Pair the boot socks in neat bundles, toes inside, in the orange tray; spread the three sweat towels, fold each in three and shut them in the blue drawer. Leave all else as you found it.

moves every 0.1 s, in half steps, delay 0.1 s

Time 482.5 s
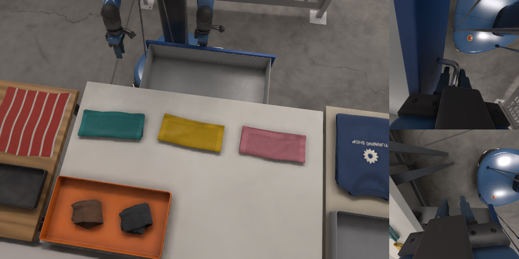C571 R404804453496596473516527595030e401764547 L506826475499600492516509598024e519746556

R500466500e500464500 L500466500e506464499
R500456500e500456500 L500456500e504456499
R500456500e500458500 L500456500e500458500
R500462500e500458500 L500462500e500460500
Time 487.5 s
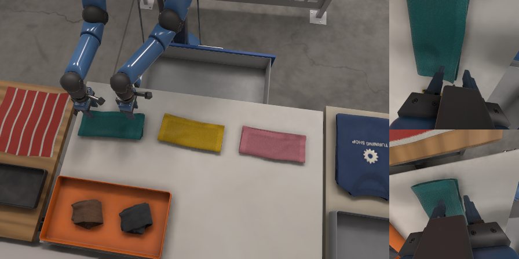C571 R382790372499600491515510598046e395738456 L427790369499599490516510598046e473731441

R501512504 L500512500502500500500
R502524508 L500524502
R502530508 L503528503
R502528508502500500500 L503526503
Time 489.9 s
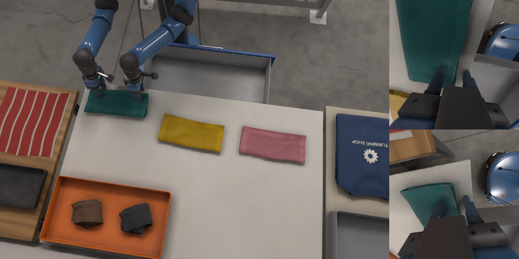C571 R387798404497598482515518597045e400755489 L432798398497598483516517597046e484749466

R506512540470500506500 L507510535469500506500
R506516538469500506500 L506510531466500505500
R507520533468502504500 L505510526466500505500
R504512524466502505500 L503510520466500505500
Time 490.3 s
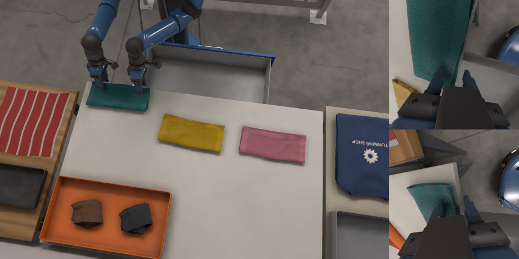C571 R388800410493592461514540591046e403758511 L433800404494592461514540591046e494755481

R503512520466500505500 L502510516466500505500
R502510516470500504500 L503508514469500506500
R501508512482500503500 L502506510483500504500
hold
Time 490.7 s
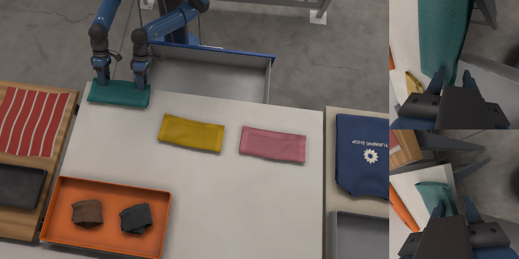C571 R389801413491581442513559580046e405757526 L433800407491581442513559580046e502757489

L500504500500500500500
hold
R500504500
R500504500502500500494 L500502500502500500494
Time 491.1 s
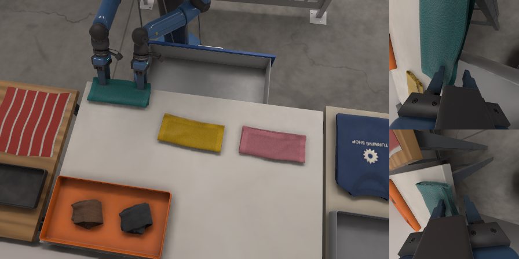C571 R389801413491580441513559579046e405757527 L433801407491580441512559579046e502757489

R499502496 L499502496
R499500494 L499500494
R498500492 L498498492
R498500492502500500494 L500498492502500500494
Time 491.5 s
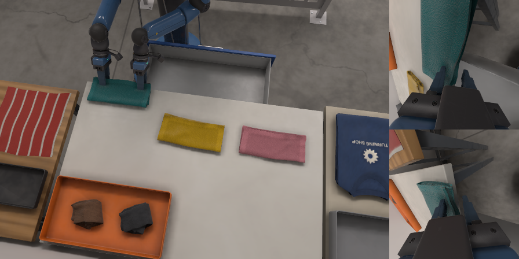C571 R388800412491581442513559580040e405757526 L433800406491581442513559580040e502757489

R498498492 L500496492
R498498492502500500494 L498496492500500500494
R498494492 L498494492
R499496494502500500494 L498494492500500500494
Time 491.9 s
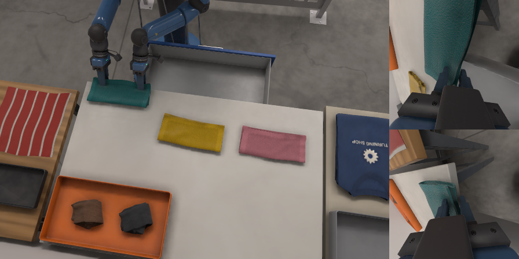C571 R388799411491581442513559580023e405757524 L433799404491581441513559580023e501757488

R498496492 L498494492
R499498494500500500494 L499496494502500500494
hold
R500500500500500500494 L500502500500500500494
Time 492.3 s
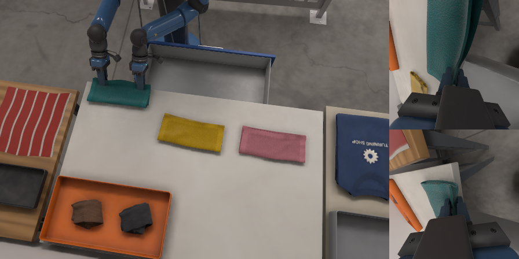C571 R388798410491581442513559580017e405757523 L432798403491581442513559580017e500757487

hold
R500504500502500500496 L502502500500500500496
hold
R500502500500500500497 L502504501502500500497
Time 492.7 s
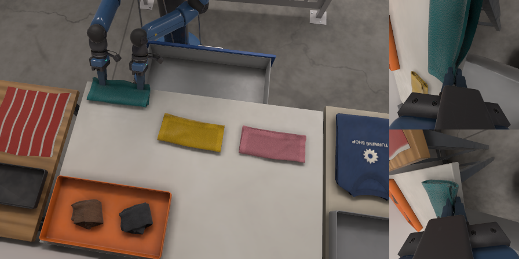C571 R388798410491581442513559580008e405757523 L432797403490580441513559579008e500757487

hold
hold
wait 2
R501490504502500500500 L501490504
R502472508 L500474508501500498500
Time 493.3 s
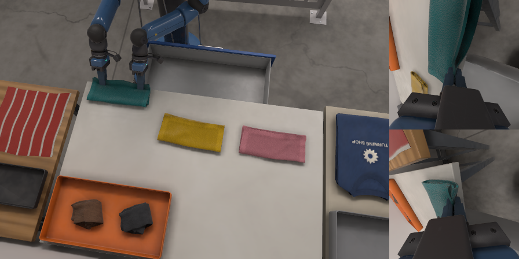C571 R388797410491581442513559580008e405757523 L432797403490581442513559580008e500757487

R505456513504500499500 L502458514503500497500
R506444517504500501500 L505444519504500499500
R511442520504500501500 L510442522504500501500
R521446524504500499500 L519446524504500499500
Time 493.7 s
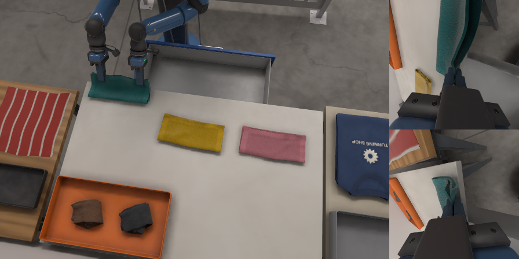C571 R389787413491582444512557581007e405757523 L433787406491582444513557581007e500757487

R529450524506500499500 L527450524506500499500
R535456524506500499500 L535456524506500499500
R546470519504500499500 L548470517504500499500
R555484513504500499500 L557484512504500499500
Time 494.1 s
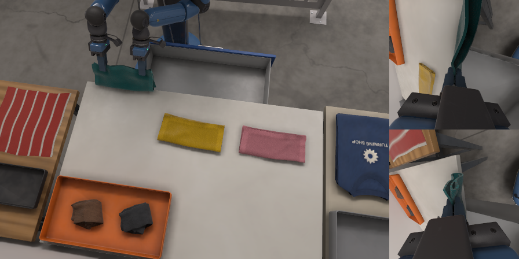C571 R398776419492585448513553584007e403757523 L442776412491585448514553584007e504758490

R562490507504500499500 L562492507
R565494502 L563494504502500500500
R564496500502500500500 L564496500504500499500
R562498499 L564498498
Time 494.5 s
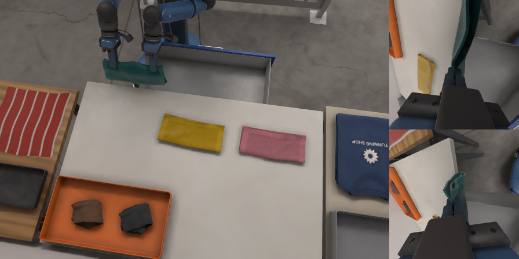C571 R412775420492586449513551585007e401757521 L456775413491586450514551585007e510758496

R561498497504500499500 L563498496
R561500497 L561500497501500498500
R563504496 L561504497
R563510496504500499500 L563510494504498499500
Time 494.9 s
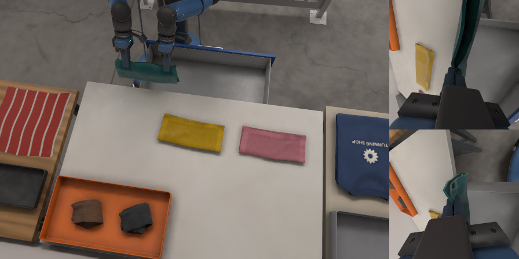C571 R424775419492587451513550586007e402758515 L468775413492586450514550585007e514757502

R558516493 L561518495
R556524494 L556524494502500500500
R554530494501500498500 L554530494
R552530493503500497500 L552532493501500498500
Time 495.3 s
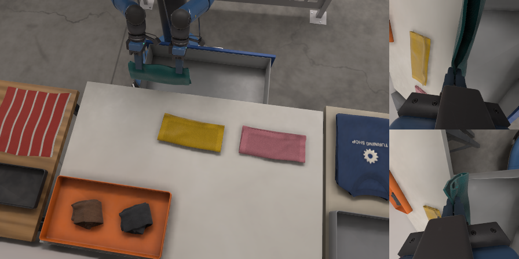C571 R438780418492588452514548586007e405758510 L482780411492587452514548586007e515757509

R540526496 L540526494503500497500
R526518497 L526518497
R512508497 L512510499
hold
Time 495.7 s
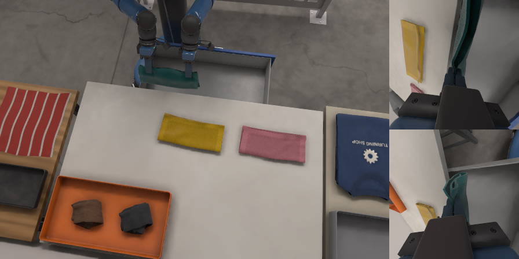C571 R445785417492588453514547587007e407758507 L489785410493588454514547587007e514756511

R500500502 L500498500
R500500502502500500500
hold
hold
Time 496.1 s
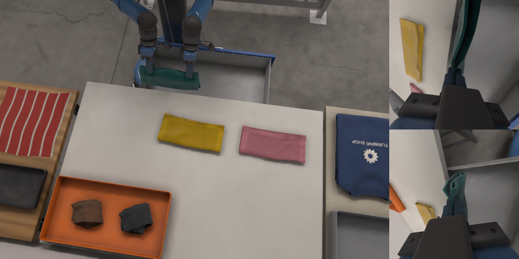C571 R445785417493588454514547587007e407758507 L489784410493588453514547587007e514756511

hold
hold
hold
hold
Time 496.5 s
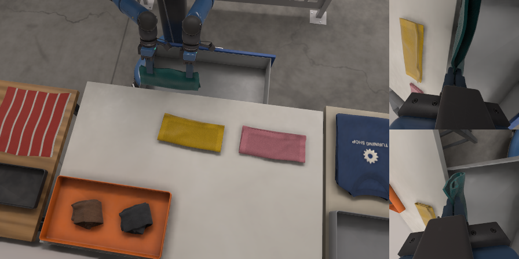C571 R445785417493588454514547587007e407758507 L489784410493588453514547587007e514756511

hold
hold
hold
hold
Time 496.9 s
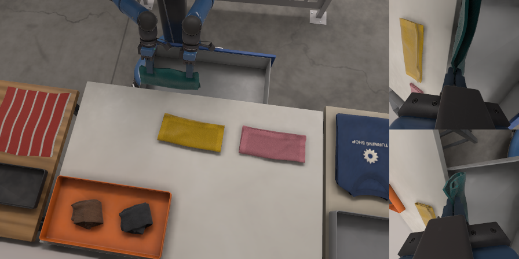C571 R445785417493588454514547587007e407758507 L489784410493588453514547587007e514756511

hold
hold
R500502500 L500502500
R500512498498500500500 L500512498
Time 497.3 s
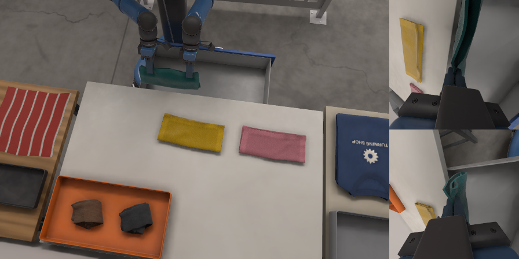C571 R445785417493588454514547587007e407758507 L489784410493588453514547587007e514756511

R499524494 L499524496498500500500
R498536492496500501500 L498536492494500501500
R498546490494500500500 L498546490494500501500
R497550488494500500500 L499550488494500501500
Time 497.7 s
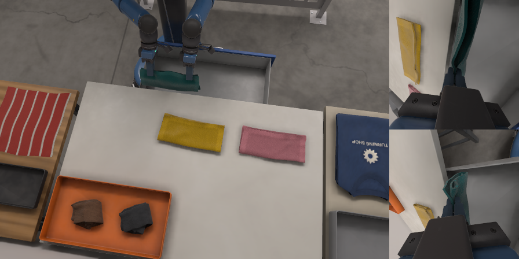C571 R445793415492587451514550586007e405758509 L488792408492587451514550586007e515756513

R497548486492500502500 L498550486494500501500
R498548484492500502500 L498548484494500501500
R497548480494500500500 L497546480492500500500
R497546480494500500500 L497546480492500500500
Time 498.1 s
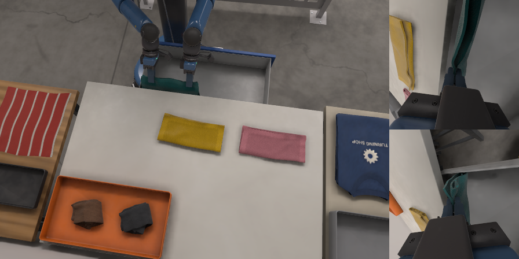C571 R444802412491584447513554583007e405758509 L488802405492584447513554583007e515756513

R498546484492500502500 L496546485494500501500
R499548496 L499548496496500501500
R501548512 L502548510
R502546522502500500500 L504546522
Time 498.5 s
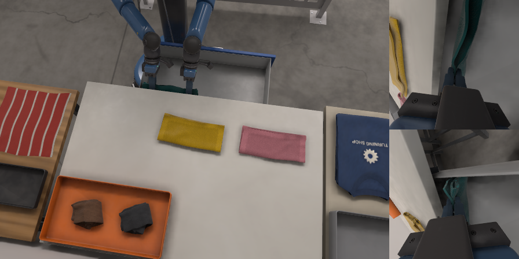C571 R444815410491582444513557581007e405758509 L488814403491583444513557581007e515756513

R505544528 L503544528502500500500
R506542530504500499500 L504544532504500499500
R504542532506500499500 L506542531506500499500
R507540535508500498500 L507540535508500498500
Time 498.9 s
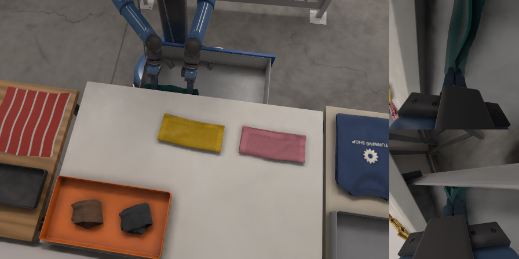C571 R445825417491584447513554583007e404758511 L489824410492584447513554583007e516755516

R506538538508500498500 L507538535508500500500
R504528530508500498500 L506528530508500500500
R504518522508500498500 L504518522506500499500
R503508512 L501508512504500499500
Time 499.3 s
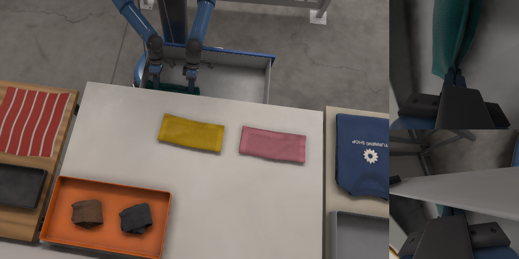C571 R446831423492587452514549586007e403758512 L490831417492587451514549586007e517755518

hold
L500500500
hold
R500500500500500500514 L500500500500500500515
hold
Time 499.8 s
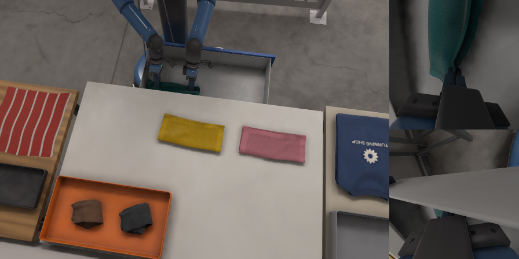C571 R446831424492587452514549586007e403758512 L490831417492587451514549586007e517755518

hold
hold
hold
R500500498
hold
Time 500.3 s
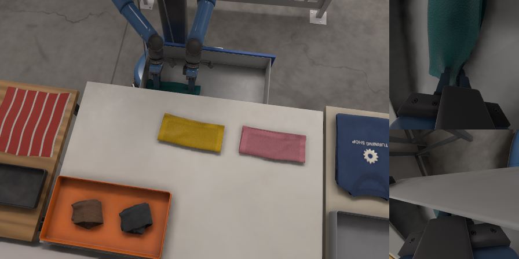C571 R446832424492587452514549586021e403758512 L490831417492587452514549586022e517755518

hold
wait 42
R500500502502500500500 L500500502502500500500
R502498508510500499500 L501500506510500498500
R502498514520500497500 L501498512520500497500
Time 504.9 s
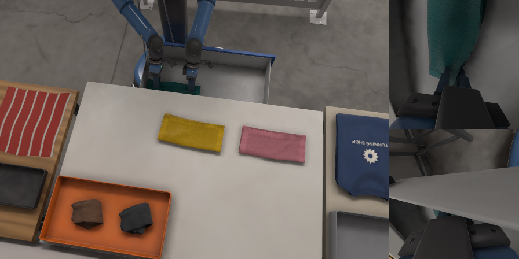C571 R446832424493588453514547587021e403758512 L490831417493588453514547587022e516755517

R504498522526500495500 L504496522526500497500
R506498530528500495500 L506498531528500495500
R505496536526500495500 L506498538526500495500
R506492538524500496500 L505492536524500496500
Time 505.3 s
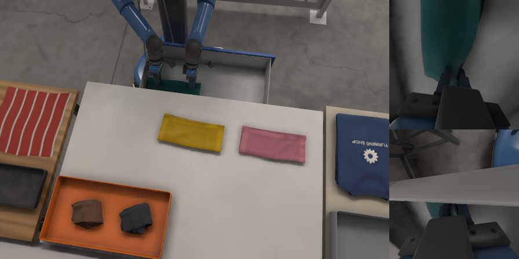C571 R447831430496596473515527595021e404758510 L491831424496596473515527595022e515756515

R505476528518500497500 L505476526518500497500
R503462514512500499500 L502462514512500499500
R500472506 L500472506
hold
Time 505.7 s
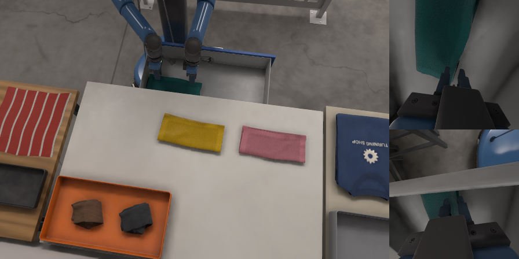C571 R448825435497598483515517597021e404758510 L492825428497598482515518597022e515756514

L500500500
hold
R500496498500500500524 L500496500500500500524
R500476498 L500476500
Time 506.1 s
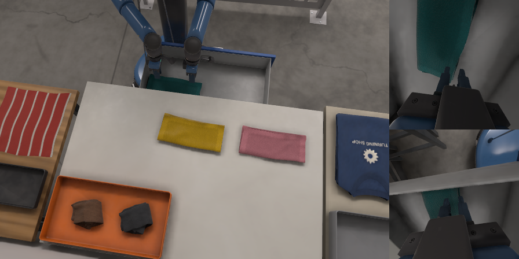C571 R447825435497598483515517597021e404758510 L492825428497598483515518597022e515756514

R500452498 L498452499
R495428497498500500500 L491428498498500499500
R490412494496500501500 L483412496
R480408487496500501500 L474408486496500501500
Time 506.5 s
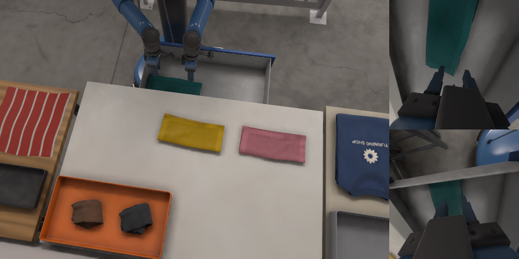C571 R446810434497598481515519597045e404758511 L490810427498598481515519597046e516756514

R469412477496500501500 L465412476496500501500
R458422465496500501500 L456422464496500501500
R449432455496500501500 L447432454496500501500
R440448445496500501500 L440448445496500501500
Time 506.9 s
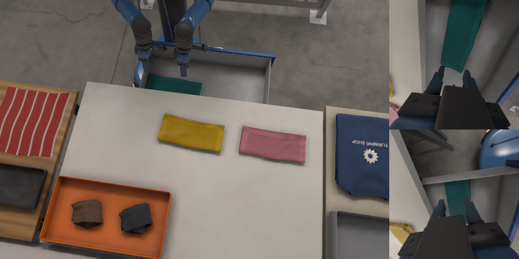C571 R438792427497598478515522596045e405758508 L480792420497597478515522596046e513757503

R435464440 L435462438
R434480436500500502500 L433480433502500500500
R433494433504500501500 L433494431506500500500
R434500430508502500500 L434500428506500500500
